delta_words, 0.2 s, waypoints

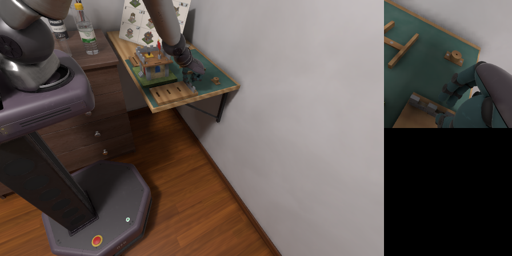R 30 444 715, -13 97 22, 87 0 49, 16, tips 15 31 124, 24 63 126, 6 63 125, -10 40 66, -21 39 60. Base. Camera 1293, 6 73 68, 100 -9 0

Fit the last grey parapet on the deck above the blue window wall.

R down 16 away 1 cw 1 close 10t500504500i500493500m500496500r500500500l500500499 B500500500
